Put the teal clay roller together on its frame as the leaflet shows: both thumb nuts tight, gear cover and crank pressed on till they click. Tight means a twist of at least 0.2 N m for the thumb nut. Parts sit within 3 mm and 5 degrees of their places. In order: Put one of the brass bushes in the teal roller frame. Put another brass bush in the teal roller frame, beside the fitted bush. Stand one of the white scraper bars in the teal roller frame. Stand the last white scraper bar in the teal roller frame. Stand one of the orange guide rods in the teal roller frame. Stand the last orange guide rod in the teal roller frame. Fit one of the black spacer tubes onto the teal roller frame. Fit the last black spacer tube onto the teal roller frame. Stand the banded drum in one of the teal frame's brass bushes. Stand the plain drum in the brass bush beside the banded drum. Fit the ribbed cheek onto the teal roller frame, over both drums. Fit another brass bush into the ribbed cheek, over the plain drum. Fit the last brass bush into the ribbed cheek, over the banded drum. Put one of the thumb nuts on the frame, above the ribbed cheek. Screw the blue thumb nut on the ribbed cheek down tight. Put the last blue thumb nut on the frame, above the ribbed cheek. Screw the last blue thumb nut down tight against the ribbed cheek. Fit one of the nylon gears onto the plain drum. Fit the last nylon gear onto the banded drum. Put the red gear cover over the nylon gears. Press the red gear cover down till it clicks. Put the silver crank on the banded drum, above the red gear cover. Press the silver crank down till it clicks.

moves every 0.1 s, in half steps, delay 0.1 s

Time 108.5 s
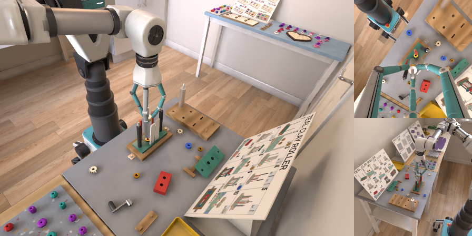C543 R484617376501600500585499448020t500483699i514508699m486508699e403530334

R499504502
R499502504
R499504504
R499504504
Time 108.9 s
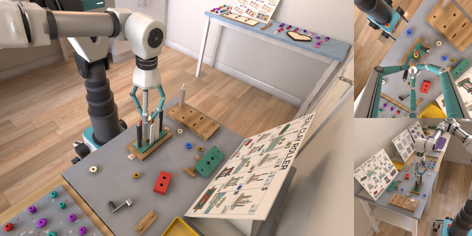C543 R484618376501600500585499447020t500483699i514508699m486508699e403531334

R500504503
R500502503
hold
hold
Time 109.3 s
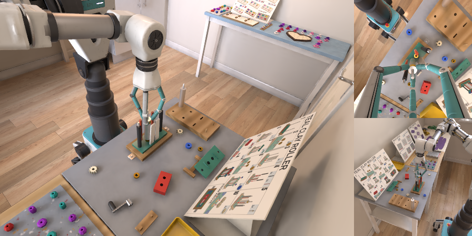C543 R484619376501600500585499447020t500483699i514508699m486508699e403531334

hold
R500502503
R499508504
R499508504
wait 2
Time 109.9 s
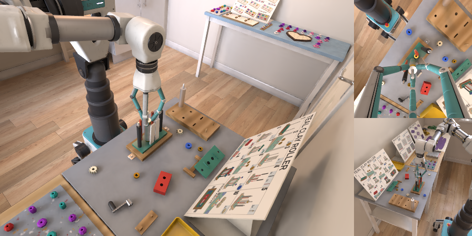C543 R484621376501600500585499448020t500483699i514508699m486508699e404532334

hold
R500498503t500505498i493495497m508496497
Rt500502499i498498499m503499499
Rt500499500i500501500m499500500
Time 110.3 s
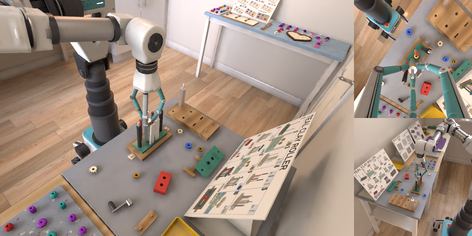C543 R484621376501600500585499447022t500482699i515508699m485508699e404532334

Rt500499500i501501500m499500500
Rt500498500i501501500m498501500
Rt500498500i502501500m498501500
hold
Ri502501500m498501500
R500494503i502501500
R500470503m499501500
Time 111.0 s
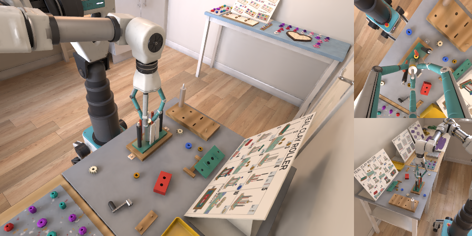C543 R484621376501600500585499447028t500479699i517510699m482510700e404532334

R500440503t500500501
R500412503
R499402504e486454511
R506420518
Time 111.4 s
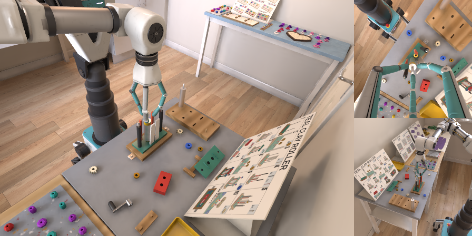C543 R484608376501600500585499447030t500479700i519510700m481511700e402526335

R518446535
R537474566
R554490593
R564502611e604480543
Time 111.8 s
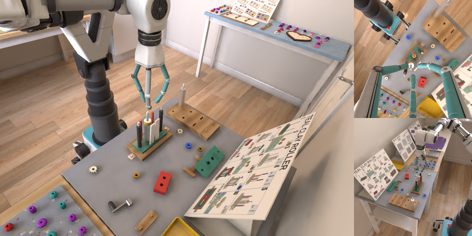C543 R489602385501600500585499448030t500479700i519510700m481511700e410521339

R568506620
R568510620
R568510620
R568514620e604498566
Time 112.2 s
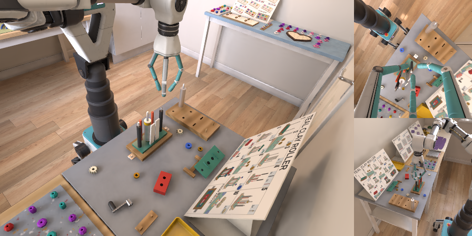C543 R499603403500600499585500447030t500479700i519510700m481511700e430519349

R568516620e601502572
R565518617e596506575
R561522612e589514575
R549528586e566514559
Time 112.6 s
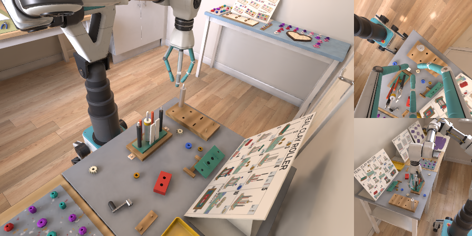C543 R511606423500600499585500447030t500479700i519510700m481511700e448519362

R533534558501498498500
R516544528
R506550512
R499538504
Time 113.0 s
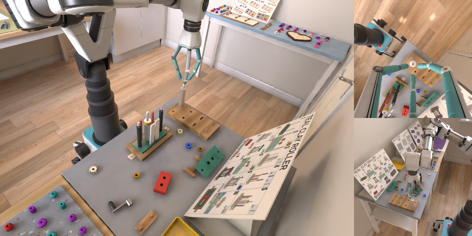C543 R517613432500600500585500448030t500479700i519510700m481511700e454523368

R497518503500500500500
R497504503
hold
hold
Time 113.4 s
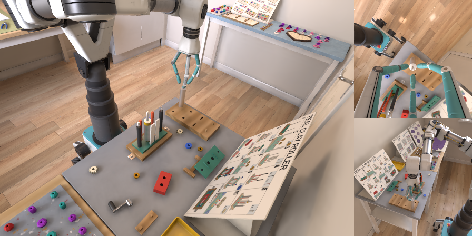C543 R517617432500600500585500448030t500479700i519510700m481511700e455524367

hold
R500514503t500497500i503502500m498502500
R500530503
R500538503m498501500
R499530502
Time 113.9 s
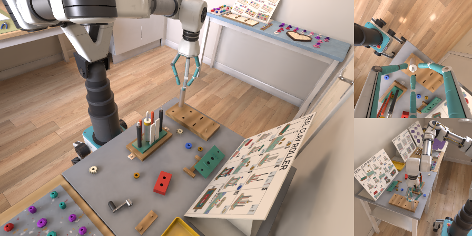C543 R517621432500600500585500448035t500476700i521512700m479512700e456526367

R499518502
hold
hold
hold
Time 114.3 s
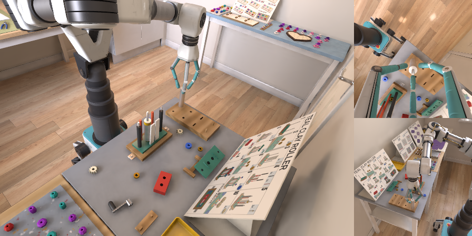C543 R517623432500600500585500448036t500476700i522512700m479512700e456528367

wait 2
Rt500504500i497499500m503498500
Rt500506500i495498500m505497500
Rt500506500i496497500
Rt500506500i496497500m505497500
Rt500506500i496497500m505497500
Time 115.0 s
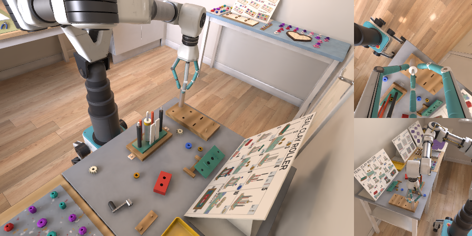C543 R517623432500600500585500448023t500483700i517509700m484509700e456528367

Rt500501500i495498500m501499500
Rt500504498i496498498m504497498
Rt500508497i492495497m510494496
R500496503i493496497m509495496
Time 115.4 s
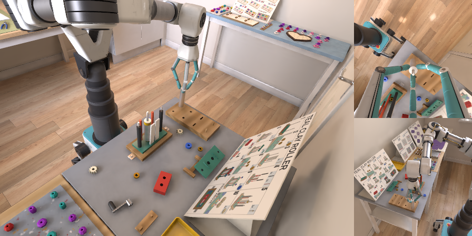C543 R517623432500600500585500448020t500485700i515509699m485509700e456528367

R500482503t500507498m509495497
R499466502m508495497
R495440493i492495497m509495497
R488418483500500500500e470460486
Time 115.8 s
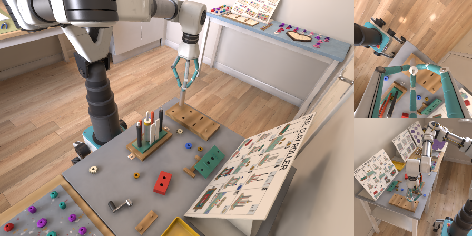C543 R516619432500600500585500448020t500485700i515509699m485509699e455525367

R478404464t500507498i491495497m509494497e452450474
R466402447500498500500t500508498i490495497m510493497
R459406430t500509497i489494496m511493496
R453412418500496500500
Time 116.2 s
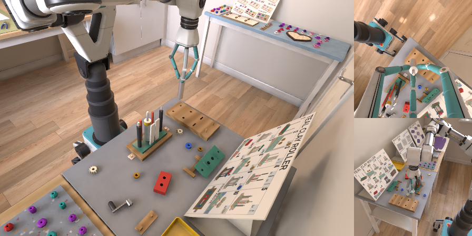C543 R512603423501600500586500448020t500485699i515509699m485509700e445517361

R450420413
R447426410499496502500
R444434408e411484451
R443440405499496502500e409488454
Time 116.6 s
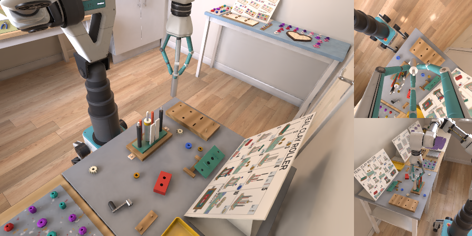C543 R503590407501600500587499450020t500486699i515509699m485509700e430514351

R441452401499496502500e406496454
R441466398499496502500
R445492406499496502500
R452518420499496502500
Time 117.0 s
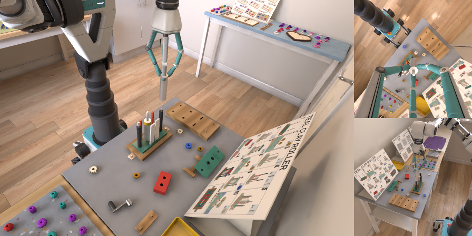C543 R493584390501600501588499452020t500486699i515509699m485509700e413514343

R467540445
R483548471
R494536492
R499518502499500502500
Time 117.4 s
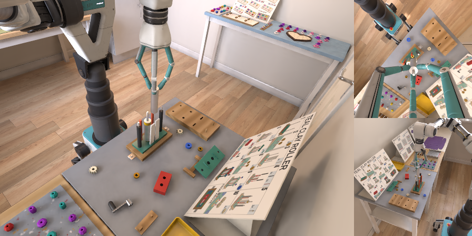C543 R488592382500600500589500454020t500486699i515509699m485509700e408520339

hold
hold
hold
R496512505497500497500
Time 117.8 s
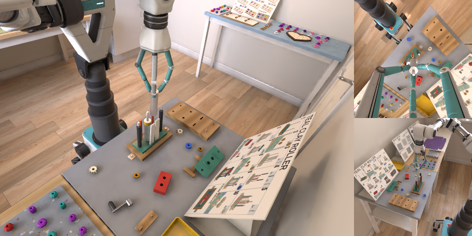C543 R488592382500600500589500454020t500486699i515509699m485509700e408520339

R495530506e491512492
R495554506498500496500e493524489
R497570503e497534487
R499582502e503542487
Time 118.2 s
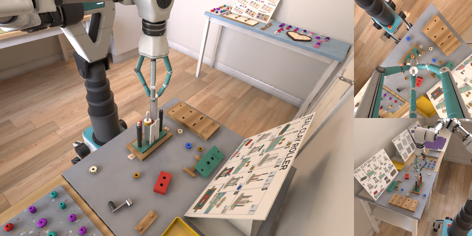C543 R488601382501600499589498454020t500486699i515509699m485509700e408523337

R500582503e504540488
R499570504
R499554504t500507498m512493495
R500532503
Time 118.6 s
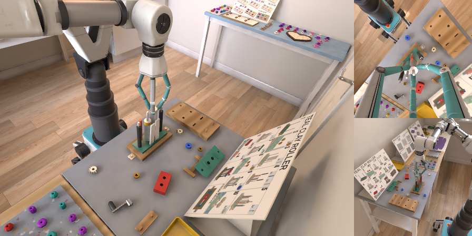C543 R488614382501600499589498454020t500485699i515509699m485509700e409529336

hold
hold
hold
R497496503
hold
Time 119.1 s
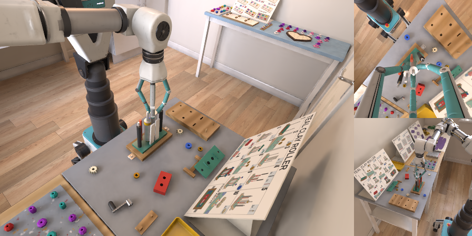C543 R488616382502600499589498454020t500485699i515509699m486509699e409531336

R499500502
R498504499502500501500
R498508499
R498506499
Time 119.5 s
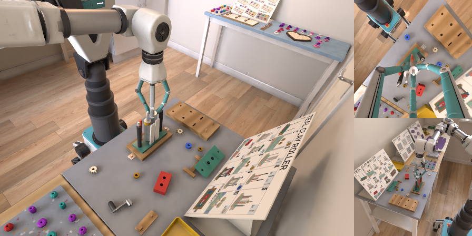C543 R488617382501600500589499454020t500485699i515509699m486509699e409531335

R499504502
R500502503
R500504503
R500504503
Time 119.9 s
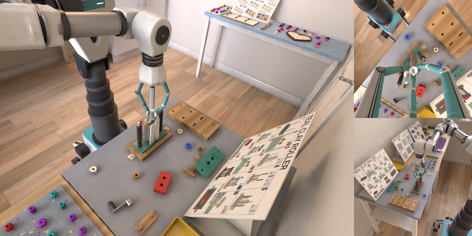C543 R488618382501600500589499454020t500485699i515509699m486509699e409532335

R500504503
hold
hold
hold
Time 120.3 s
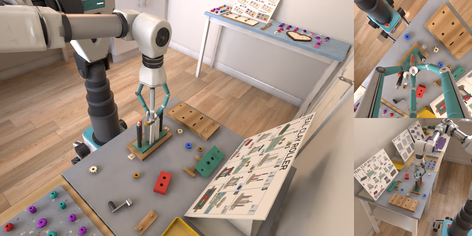C543 R488619382501600500589499454020t500485699i515509699m486509699e409533335

R497500503
R497504503
hold
hold
hold
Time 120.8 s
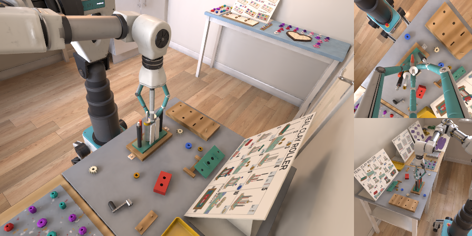C543 R487620382501600500589499454020t500485699i515509699m486509699e409533335

hold
R500498503t500504499i494497498m506497498
Rt500500499i500500501m500500501
Rt500499500i501500500m499500500
Rt500498500i501501500m499500500
Rt500498500i501501499m498501499
Rt500498500i501501499
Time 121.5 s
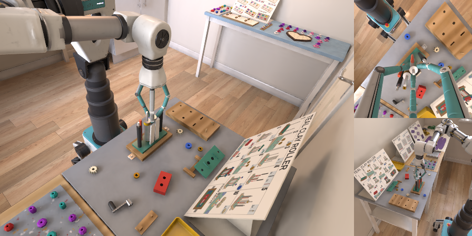C543 R487620382501600500589499454025t500482699i517510699m483510699e409533335

hold
Ri500499500
R499484504i499500500
R499456504
R503434503
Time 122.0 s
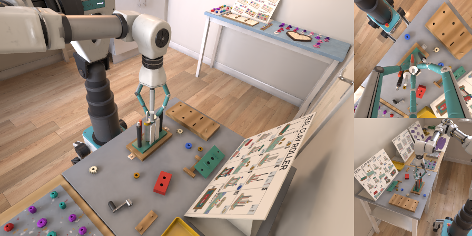C543 R487618382501600500589499454026t500482699i517510699m482511699e409532335

R508428499t500499500m501499500
R530446488500502500500
R562474471502506501500t500499500e534492512
R591506458502510501500e560504518
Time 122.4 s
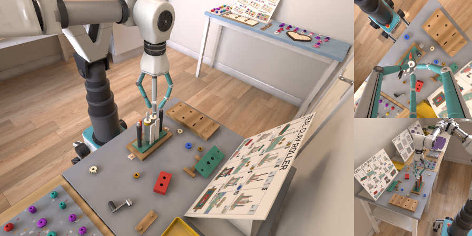C543 R492608379501600500588499453026t500481699i517510699m483510699e411528337

R607528451500512503500m499500500
R613544447500512503500
R613552447499512502500
R610558447500512500500
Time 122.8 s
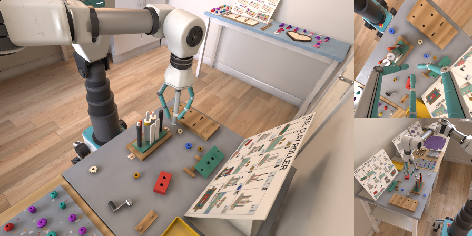C543 R511615370499600502584502446027t500480699i517510699m483510699e425532341

R608562449500512500500e585548535
R606564449500510500500e587550542
R604568451499510502500e589554552
R600574453497510500500e591564559
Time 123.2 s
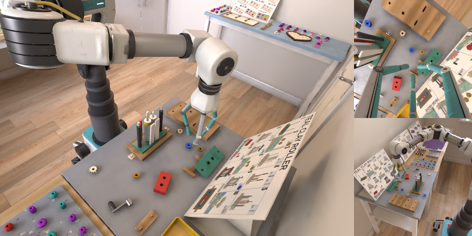C543 R529626361497600503581504441027t500480699i517510699m483510699e441541348

R596580455497510500500e594570571
R580580462498508499500e585570569
R557572474498506499500
R531554487
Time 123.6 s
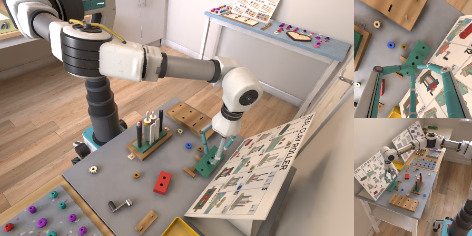C543 R544640354496600503577505437027t500480699i517510699m483510699e455552360

R512530494
hold
hold
hold
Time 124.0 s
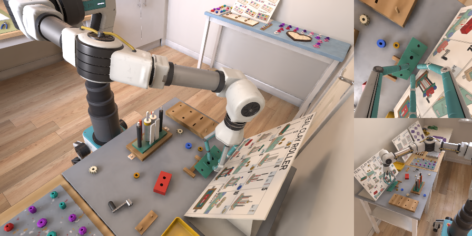C543 R546644353497600502577504436027t500480699i517510699m483510699e457555362

hold
R500508500500502500500
R501520498
R500526500
R497520503
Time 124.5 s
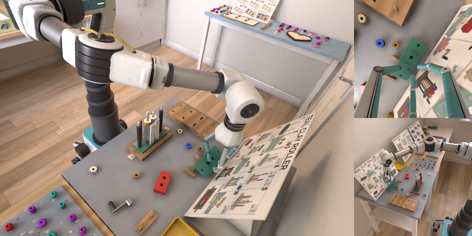C543 R546646352497600503577504436027t500480699i517510699m483510699e458557362

R496510505
R496504505
hold
hold
